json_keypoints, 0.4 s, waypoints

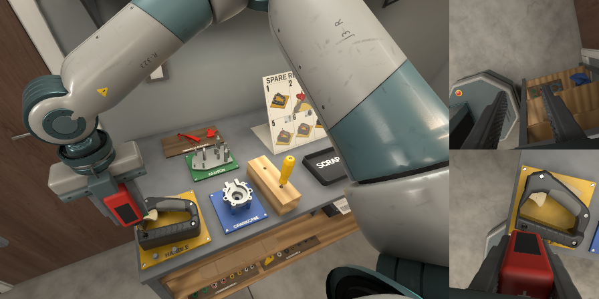R 414 62 191, -1 -2 -100, 5 -100 2, 42. L 440 327 164, 0 0 -100, 99 -16 0, 51. Base. Head -24 44. Camera 128 -32 596, 66 -29 -70, -41 -91 0
{"right": {"points": [414.4, 63.8, 310.7, 412.3, 92.5, 190.2, 415.4, 30.7, 191.3]}, "left": {"points": [440.0, 326.8, 283.7, 475.0, 321.4, 163.7, 405.3, 332.4, 163.7]}, "base": [0.0, 0.0, 0.000], "head": [-0.418, 0.769]}

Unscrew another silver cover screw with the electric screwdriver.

{"right": {"points": [415.1, 61.8, 303.9, 413.4, 87.1, 183.8, 415.7, 35.3, 184.0]}, "left": {"points": [441.0, 327.3, 283.0, 475.7, 322.1, 163.0, 406.0, 333.1, 163.1]}, "base": [0.0, 0.2, 0.000]}
